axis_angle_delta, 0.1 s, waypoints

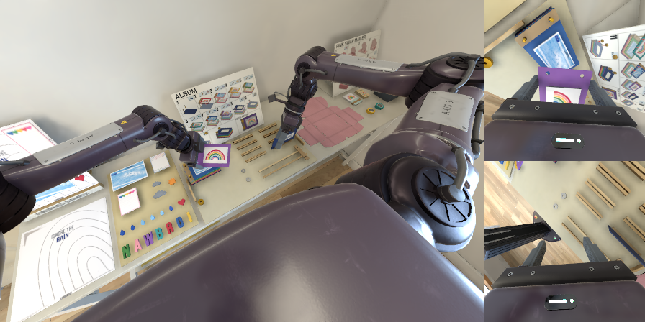R 394 -378 190, -16 40 -90, 67 -63 -39, 75. L 526 -88 141, 16 -32 -93, 78 -53 32, 99. Base. Head -31 58. Camera 115 -38 701, 45 -27 -85, -51 -86 0

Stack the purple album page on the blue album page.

right position: -1.9 -6.0 -2.4; rotation: -0.38 -0.34 0.86 18.6; gripper: 11.0
left position: 0.9 3.1 -1.5; rotation: 0.37 0.37 0.85 23.6; gripper: 8.8
base: 0.0 0.0 0.0
head: 0.7 -0.2
